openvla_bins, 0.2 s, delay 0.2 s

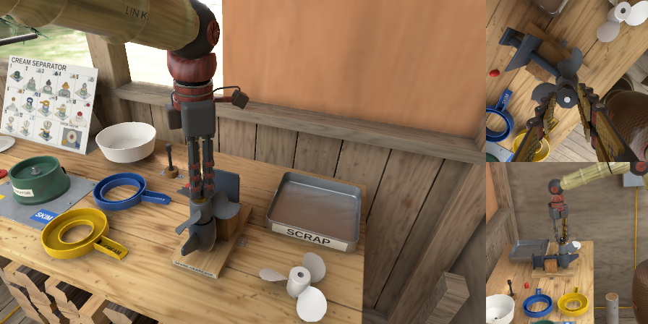R -87 38 591, -4 83 55, 34 53 -78, 35. Camera 579, 3 -83 -55

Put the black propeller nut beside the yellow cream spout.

128 125 126 128 106 114 50
